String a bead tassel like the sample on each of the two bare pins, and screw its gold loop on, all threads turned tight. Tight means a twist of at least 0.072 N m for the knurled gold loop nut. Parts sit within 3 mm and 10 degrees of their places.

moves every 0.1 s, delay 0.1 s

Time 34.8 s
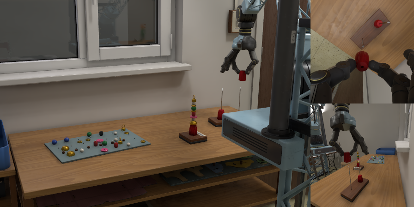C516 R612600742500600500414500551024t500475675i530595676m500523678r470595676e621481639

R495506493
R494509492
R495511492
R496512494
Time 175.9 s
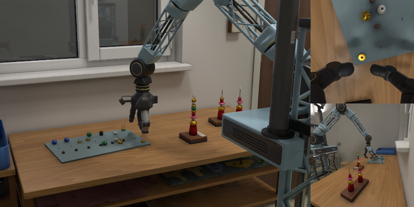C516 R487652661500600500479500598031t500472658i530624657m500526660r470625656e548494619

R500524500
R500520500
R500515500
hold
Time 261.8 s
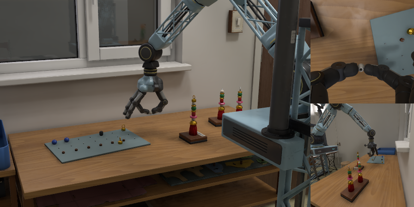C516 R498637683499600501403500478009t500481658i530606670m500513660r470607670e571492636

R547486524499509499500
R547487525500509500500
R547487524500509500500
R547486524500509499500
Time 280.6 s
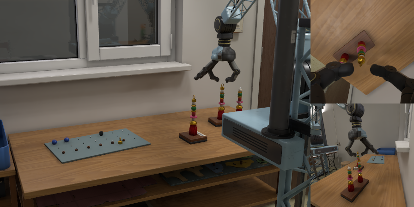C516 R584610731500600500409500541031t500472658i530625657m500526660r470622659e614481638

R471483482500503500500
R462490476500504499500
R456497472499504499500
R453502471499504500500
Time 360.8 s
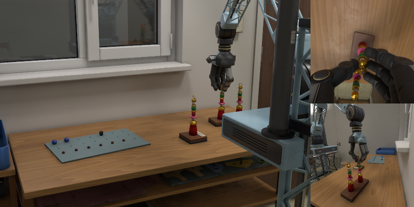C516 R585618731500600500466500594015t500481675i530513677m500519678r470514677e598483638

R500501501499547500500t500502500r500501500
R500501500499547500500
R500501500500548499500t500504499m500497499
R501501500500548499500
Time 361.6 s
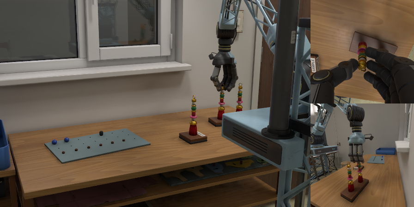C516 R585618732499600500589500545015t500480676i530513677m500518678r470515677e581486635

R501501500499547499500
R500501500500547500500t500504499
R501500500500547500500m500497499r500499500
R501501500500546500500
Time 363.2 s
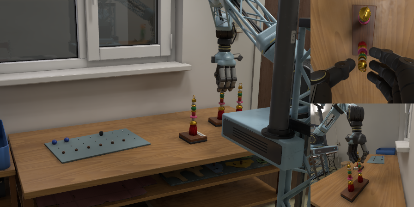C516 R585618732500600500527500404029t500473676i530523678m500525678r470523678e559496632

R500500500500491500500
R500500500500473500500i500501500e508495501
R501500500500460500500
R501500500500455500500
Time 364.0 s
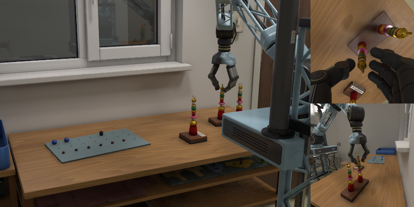C516 R585618732500600500592500460029t500473676i530525678m500525678r470525678e569490634

R500500500500453501500
R500500500500453501500
R501499500501453500500
R500500499501453500500
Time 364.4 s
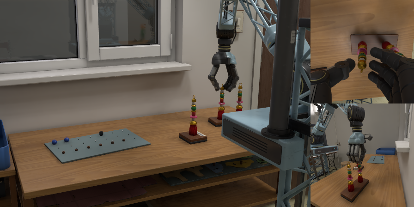C516 R585618732500600500595500531029t500473676i530525678m500525678r470525678e579487635

R500500499500453500500
R501500500500453500500
R500500500500453500500
R500500500500453500500
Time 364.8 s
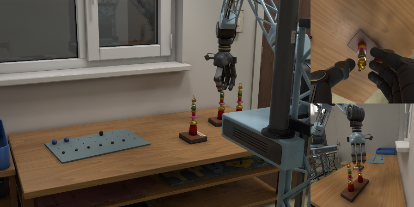C516 R585618732500600501551499586029t500473676i530525678m500525678r470525678e588484636

R500499500500453501500
R500499500500453501500
R501500500500453500500
R500500500500453500500
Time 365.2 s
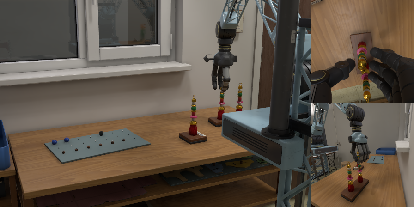C516 R585618732500600500481500598029t500473676i530525678m500525678r470525678e597483638

R500500500500453500500
R501500500500453500500
R500500500500453500500
R500500500500453500500
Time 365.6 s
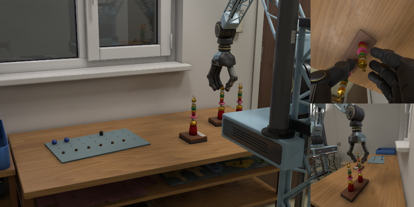C516 R585618732500600500421500561029t500473676i530525678m500525678r470525678e605483639

R500500500500453500500
R500500500500453501500
R500500500500453501500e517502503
R501499500500453500500
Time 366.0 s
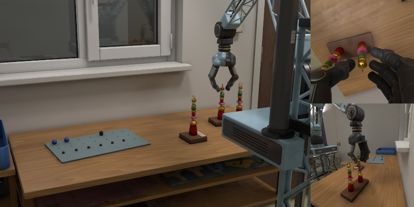C516 R585618732500600500400500493029t500473676i530525678m500525678r470525678e613484641

R500499499501453500500
R500500500501453500500
R501500500500453500500
R500500500500453500500
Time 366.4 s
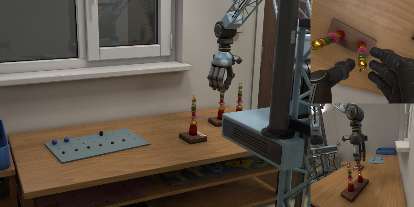C516 R585618732500600500430501429029t500473676i530525678m500525678r470525678e621485643

R500500500500453501500t500501500i500499500m500498500r500498500
R500500500500453501500t500505500i500496500m500495500r500495500
R500500500500454500500
R500500500500467500500t500505500i500496500m500495500r500495500
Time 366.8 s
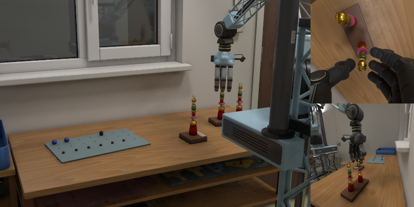C516 R585618732500600500495500400026t500474676i530524678m500523678r470523678e630488645

R500499500500486500500t500505500i500496500m500495500r500495500
Rt500501500i500499500m500501500r500499500
R500500500500501500500t500502499m500499500r500499500
R500501500500515500500t500506498i500499499m500497499r500498499
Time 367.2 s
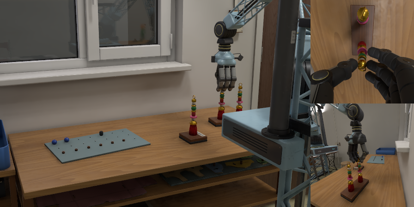C516 R585618732500600500525500403017t500478676i530519678m500519678r470518678e633489646

R500501499500534500500t500509496i500497498m500495498r500496498
R499500499500545500500t500508497i500497499
R500500499500548500500t500508497i500497499m500495498r500497499
R500501499500548500500i500498500
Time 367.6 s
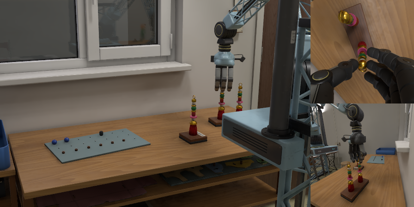C516 R585618732500600500482500402015t500480675i530517676m500519678r470515677e628487645

R499501499500547500500t500507498
R499501500499547500500m500494499
R499501500499547500500
R499501500500547499500i500499500
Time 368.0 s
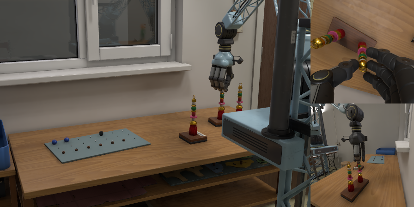C516 R586618732500600500421500438015t500481675i530516676m500519678r470514676e620485643

R499501500500547499500m500493498
R499501500500547500500
R499501501500547500500
R499501501499548500500
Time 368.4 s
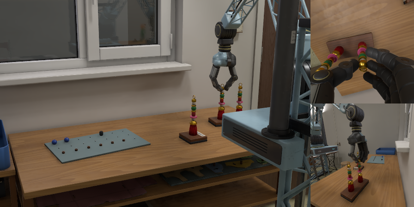C516 R585618732500600500400500506015t500481675i530515676m500519678r470514676e612483641

R500501501499548500500
R500501501500547499500
R500501501500547499500
R500501501500547500500t500506498
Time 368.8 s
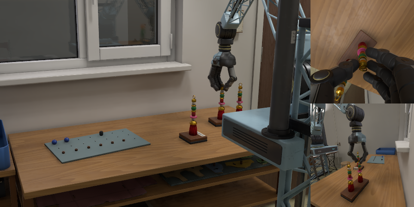C516 R585618731500600500429500571015t500481675i530515676m500519678r470514676e603483639

R501501501500547500500
R501501501500547499500
R501502501499547499500
R501501501500548500500
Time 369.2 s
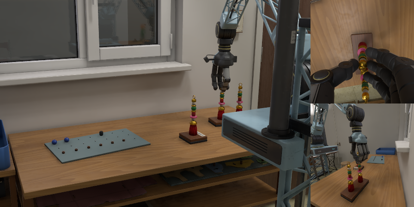C516 R585618731500600500494500600015t500481675i530515676m500519678r470514676e595483637

R502501501500548500500
R502501501500547500500
R502502501499547500500
R502501500499547499500
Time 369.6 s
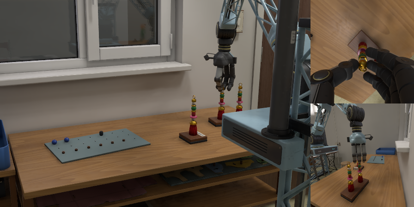C516 R585618732499600500562500579015t500481675i530515676m500519678r470514676e586484636

R501502500500547499500e475507497
R501501500500547500500
R502501500500548500500
R502502500499548499500
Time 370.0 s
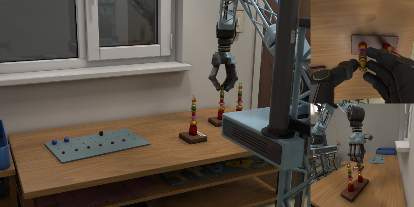C516 R585618732499600500598500518015t500481675i530515676m500519678r470514676e577487635

R501501499499547499500
R501501499500546500500
R501501499500546500500
R501501499499545500500t500504499m500497499
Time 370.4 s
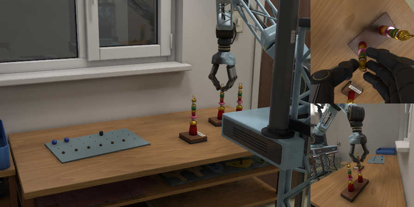C516 R585618732500600500586500449015t500481675i530515676m500519678r470514676e568491633

R501502499499545500500t500501500m500499500
R500501499500542500500t500499500i500501500m500501500r500501500
R500501499500526499500
Rt500499500i500502500m500501500r500502500
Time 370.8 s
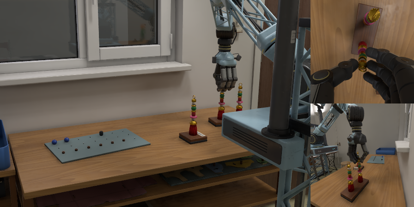C516 R585618732499600500535501406017t500480676i530515676m500519678r470514676e560495633

R500500500500501500500t500499500i500502500m500501500r500502500
Rt500495500i500505500m500505500r500505500
Rt500494500i500507501m500505500r500507501
Rr500507501
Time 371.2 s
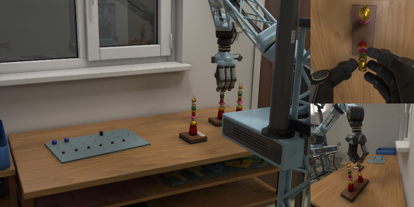C516 R585618732500600500527500404021t500478676i530517676m500521678r470516676e559496632

Ri500505501r500506501
Rt500499500i500503501r500504501
R500500500500497500500
R501500500500481500500
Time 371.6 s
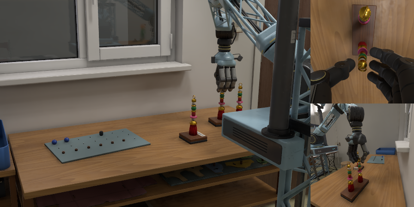C516 R585618732500600500527500404029t500473676i530524677m500525678r470524677e559496632

R501500500500463500500e513493502
R501499500500456500500
R499500500500455500500
R500499500500454500500
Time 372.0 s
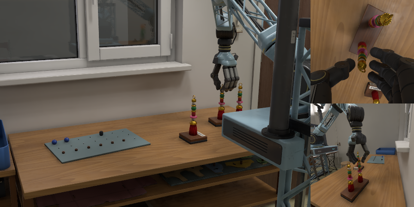C516 R585618732500600500567500426029t500473676i530525678m500525678r470525678e564493633

R501499500500454500500
R500500500500453500500
R500500500500453501500
R500500500500453501500
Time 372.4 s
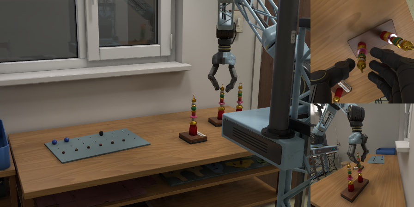C516 R585618732500600500599500488029t500473676i530525678m500525678r470525678e573489634

R501499500500453500500
R500499499500453500500
R500500500500453501500
R500500500500453501500
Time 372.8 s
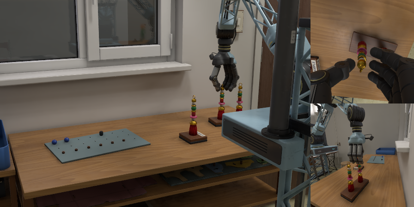C516 R585618732500600500582500557029t500473676i530525678m500525678r470525678e582486636

R500500500501453500500
R500500500501453500500
R500499499500453500500
R501499500500453500500
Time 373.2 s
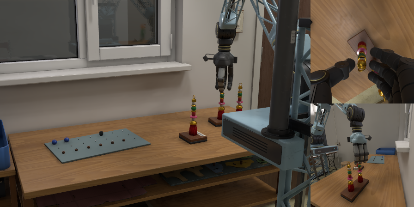C516 R585618732500600500524499597029t500473676i530525678m500525678r470525678e591484637

R500500500500453500500
R500500500500453501500
R500500500500453501500
R500500500500453500500
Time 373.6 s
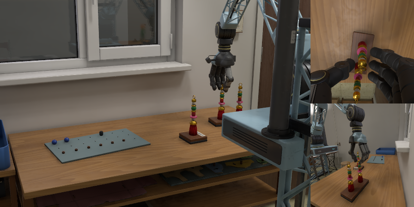C516 R585618732500600500454500589029t500473676i530525678m500525678r470525678e600483638

R500500500500453500500
R500500500500453500500
R501500500500453500500
R500500499500453500500
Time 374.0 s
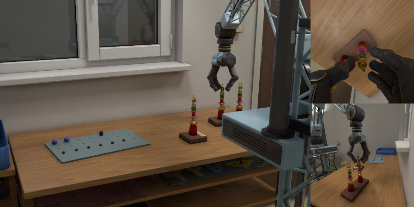C516 R585618732500600500407500536029t500473676i530525678m500525678r470525678e608483640

R500500500500453500500
R500499500500453501500e516502503
R500499500500453501500
R500500500501452500500
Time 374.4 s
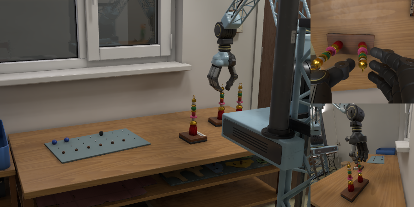C516 R585618732500600500406500465029t500473676i530525678m500525678r470525678e616484642

R500500500501453500500
R500500500500453500500
R500500500500453500500
R500500500500453501500t500504500i500497500m500496500r500497500
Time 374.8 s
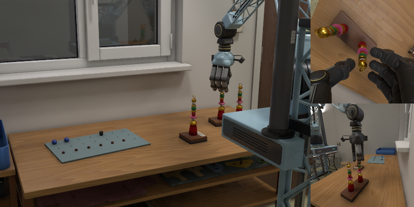C516 R585618732500600500453500412029t500473676i530525678m500525678r470525678e624486644

R500500499500453501500t500505500i500495500m500495500r500496500
R500500500500460500500t500505500m500495500r500496500
R500500500500479500500t500505500i500495500m500495500r500496500
Rt500504500i500496500m500496500r500496500
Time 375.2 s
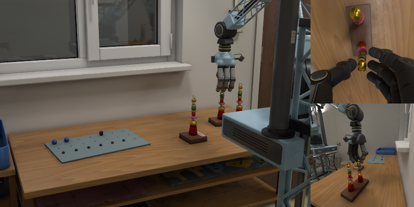C516 R585618732500600500519500402021t500477676i530521678m500521678r470522678e632489646

Rt500501500i500499500m500499500r500500501
R500500500500508500500t500504498i500499499m500498499r500499499
R500501500500526500500t500508497i500498499m500496498r500498499
R500501499500541500500t500508497
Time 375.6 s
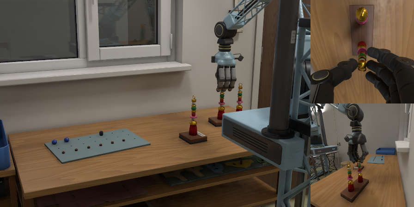C516 R585618732500600500520500402017t500479676i530518678m500519678r470519678e633489646

R500500499500547500500t500509497i500497499m500494498r500497499
R500500500500548500500
R500501500499547500500
R499501500499547500500m500493498
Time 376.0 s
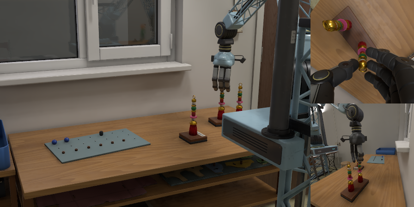C516 R586618732500600500454500411015t500481675i530515677m500519678r470516677e625486644

R499501500500547499500i500499500r500499500
R499501500500547499500
R499501500500547500500t500506498m500492498
R499501500500547500500
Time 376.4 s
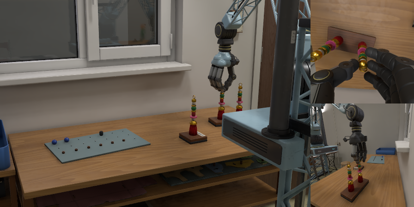C516 R586618732500600500407500463015t500482675i530514676m500520678r470515676e616484642

R499501501499548500500
R500501501499548500500
R500501501500547499500
R500501501500547499500t500506498m500493498
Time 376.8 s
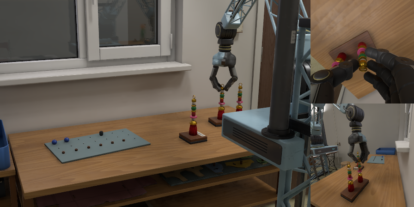C516 R585618731499600500406499535015t500481675i530514676m500520678r470515676e608483640

R500501501500547500500
R501501502500547500500
R501501502500547499500t500505498
R501502501499547499500
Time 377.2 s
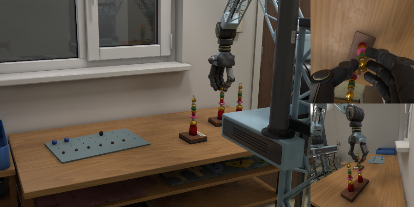C516 R585618731499600500453499588015t500481675i530514676m500520678r470515676e600483638

R501502501500547500500r500501500
R501501501500547500500t500506498
R502501501500548500500t500507498
R502502501499548500500
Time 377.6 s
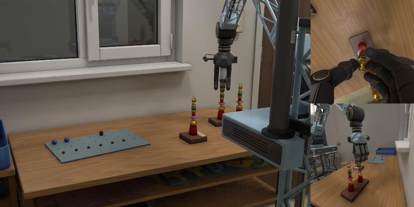C516 R585618732500600500522500597016t500480675i530514676m500519678r470516676e591484637

R502501500499547499500r500499500
R502502500499547499500
R502502500500547499500
R502501500500547500500
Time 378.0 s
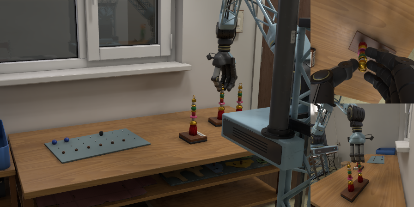C516 R585618732500600500582500558015t500480676i530514676m500519678r470515676e582486636

R502501500500547500500
R502502499499547500500e476510497
R501502499499547499500t500506498m500495499r500501501
R501501499499547499500i500501501
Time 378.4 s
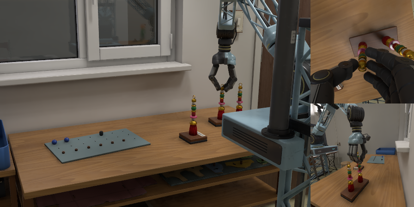C516 R585618732499600500599501489015t500480676i530514676m500519678r470515676e573489634

R502502499500546500500r500501500
R501502499500546500500t500504499m500496499
R501502499499546499500t500501500i500499500m500499500
R501502499499545499500t500499500i500499499m500501500
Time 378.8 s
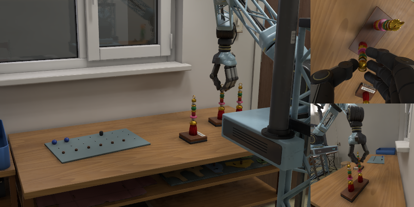C516 R585618732499600501568501427016t500480676i530515677m500519678r470516677e564493633

R500501499500533500500i500500499r500501500
R500501500500514500500t500499500i500501500m500501500
Rt500499500i500502500m500501500r500502501
R501500500t500497500i500504500m500503500r500504500
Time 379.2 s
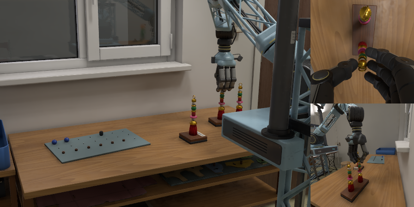C516 R585618732500600500527500404019t500479676i530514677m500521679r470517677e558497632

R500500499500500500500t500494500i500508501m500505500r500506501
Ri500508501r500506501
R500500500i500506501m500502500r500505501
hold
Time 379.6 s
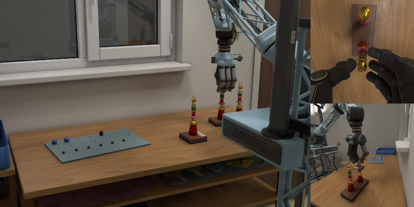C516 R585618732500600500527500404027t500474676i530521677m500525679r470522678e558497632

Ri500502501
R500500500500488500500
R500499500500469500500i500501500
R501499500500457500500
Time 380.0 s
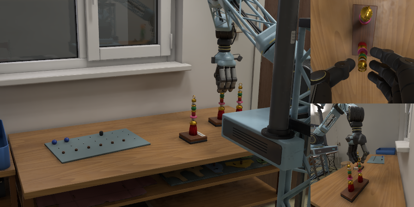C516 R585618732500600500534500406029t500473676i530524678m500525679r470524678e559496632

R501499500500455500500
R500500500500455500500
R500499500500454500500
R500500500500454500500
